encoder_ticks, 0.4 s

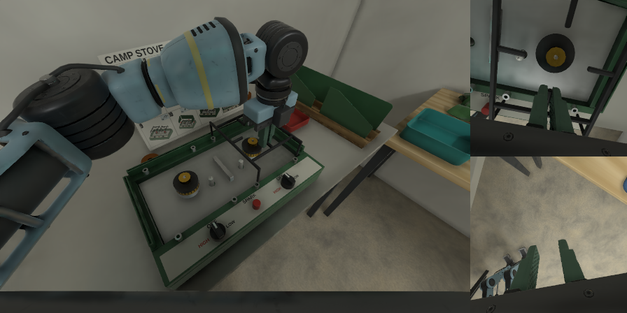R joints 121 74 -76 65 -97 108 2, 464 -646 1049, 0 0 -100, -22 -98 0, 28. L joints 119 -3 -83 69 91 -97 -71, 514 -75 1003, -1 -2 -100, 60 -80 1, 5. Torso joints 417. Base. Head 0 49. Camera 187 0 1320, 65 0 -76, 0 -100 0
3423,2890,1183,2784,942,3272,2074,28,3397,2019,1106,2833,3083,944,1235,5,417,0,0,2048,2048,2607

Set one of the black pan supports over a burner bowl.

3423,2890,1183,2785,942,3272,2075,28,3387,2020,1097,2842,3070,952,1236,0,417,0,0,2048,2050,2606
